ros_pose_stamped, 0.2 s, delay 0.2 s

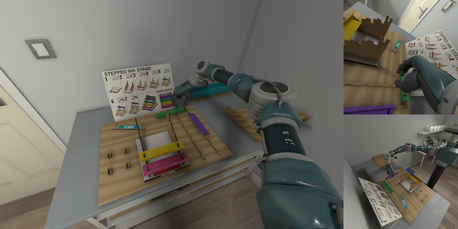R 660 -286 140, -1 4 -100, 36 93 3, 18, tips 15 30 124, 24 63 125, 6 63 125, -10 40 66, -21 39 60. Base. Head -21 40. Camera 134 -35 559, 72 -27 -64, -36 -93 0
pose: {position: {x: 0.6597, y: -0.2857, z: 0.1397}, orientation: {x: -0.182, y: -0.983, z: -0.019, w: 0.009}}
gripper: {position: 0.0177}
thumb: {thumb_x: 0.0154, thumb_y: 0.0304, thumb_z: 0.1239}
index: {index_x: 0.0235, index_y: 0.0631, index_z: 0.1253}
middle: {middle_x: 0.0061, middle_y: 0.0631, middle_z: 0.1253}
ring: {ring_x: -0.0096, ring_y: 0.0402, ring_z: 0.0658}
little: {little_x: -0.0212, little_y: 0.0388, little_z: 0.0595}
base: {forward: 0.0000, left: 0.0000, turn_left: 0.000}
head: {pan: -0.366, tilt: 0.692}

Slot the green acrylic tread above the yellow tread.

pose: {position: {x: 0.7097, y: -0.2928, z: 0.1103}, orientation: {x: -0.461, y: -0.888, z: -0.010, w: 0.003}}
gripper: {position: 0.0179}
thumb: {thumb_x: 0.0155, thumb_y: 0.0302, thumb_z: 0.1239}
ring: {ring_x: -0.0096, ring_y: 0.0402, ring_z: 0.0653}
little: {little_x: -0.0210, little_y: 0.0388, little_z: 0.0595}
base: {forward: 0.0000, left: -0.0001, turn_left: 0.000}
head: {pan: -0.364, tilt: 0.693}
